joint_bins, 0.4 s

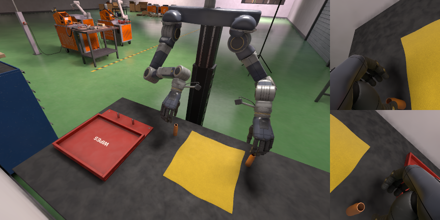R joints 7 38 -64 94 3 -91 59, 478 22 133, 0 0 -100, 100 0 0, 50, tips 15 14 124, 21 78 125, 4 80 125, -12 79 122, -28 83 109. L joints 85 44 -79 99 31 -69 23, 479 411 133, 0 0 -100, -95 -33 0, 47, tips 16 -18 124, 21 -79 126, 4 -82 125, -12 -79 122, -28 -81 109. Torso joints 651. Base. Camera 1064 283 654, -71 -37 -59, -48 88 3

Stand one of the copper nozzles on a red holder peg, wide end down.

118 120 123 121 118 134 140 105 128 133 128 128 126 128 128 126 128 128 128 128 128 127 128 143 122 124 117 131 143 111 120 127 131 128 128 128 128 128 129 128 128 128 128 128 128 128 128 128 128 128
